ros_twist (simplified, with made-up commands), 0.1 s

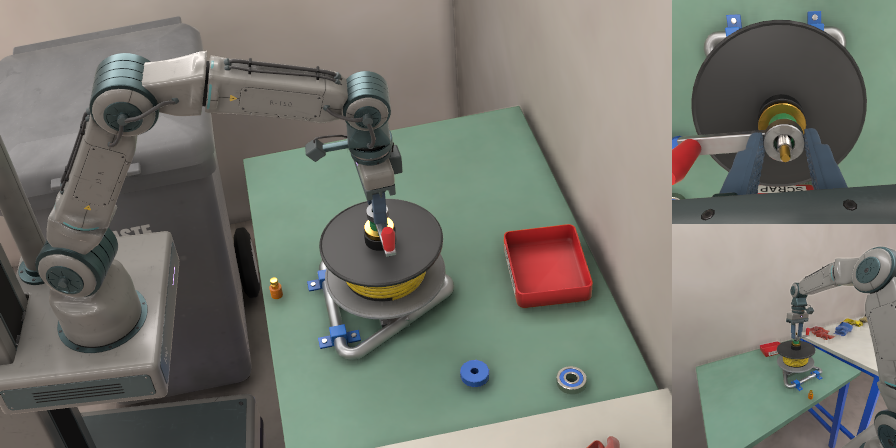R 579 -24 225, -2 5 -100, -15 99 5, 35. Camera 591 -1305 1379, -5 73 -68, 99 -5 -12

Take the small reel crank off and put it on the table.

twist: {linear: {x: -0.002, y: 0.001, z: 0.122}, angular: {x: -0.08, y: -0.05, z: 0.00}}
gripper: {position: 0.000}
